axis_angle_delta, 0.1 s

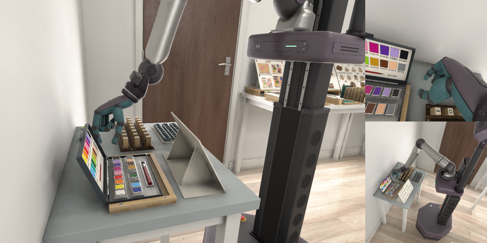R 619 -134 53, 15 24 -96, 87 -50 1, 14, tips 15 26 124, 15 67 125, 7 43 74, -10 41 66, -22 39 60. Base. Camera 774 505 300, -52 -81 -28, -85 53 5

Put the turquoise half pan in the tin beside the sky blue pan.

position: 2.1 -7.3 -1.0; rotation: 0.62 -0.48 -0.62 12.0; gripper: 1.5; thumb: 0.0 0.0 0.0; index: 0.0 0.0 0.0; middle: 0.0 0.0 -0.1; ring: 0.0 0.0 0.0; little: 0.0 0.0 0.0
base: 0.0 0.0 0.0
